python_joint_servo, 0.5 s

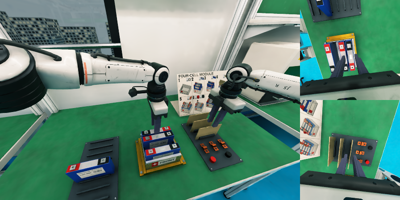R joints 103 72 -101 101 -86 91 -63, 434 -406 130, 0 0 -100, -100 -3 0, 22. L joints 113 -11 -114 66 123 -75 159, 455 -108 144, 0 -1 -100, 100 3 0, 38. Torso joints 333. Base. Camera 156 -19 519, 80 -17 -58, -21 -98 0
right.servo_j([1.805, 1.264, -1.757, 1.765, -1.495, 1.593, -1.106])
right.gripper.move(0.022)
left.servo_j([1.968, -0.199, -1.986, 1.147, 2.151, -1.308, 2.783])
left.gripper.move(0.038)
torso.move(0.333)
base.move(0.000, 0.000, 0.000)

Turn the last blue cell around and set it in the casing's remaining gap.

right.servo_j([1.804, 1.264, -1.757, 1.766, -1.496, 1.591, -1.105])
left.servo_j([2.091, 0.120, -2.023, 1.612, 2.105, -1.211, 2.871])
left.gripper.move(0.041)
torso.move(0.335)
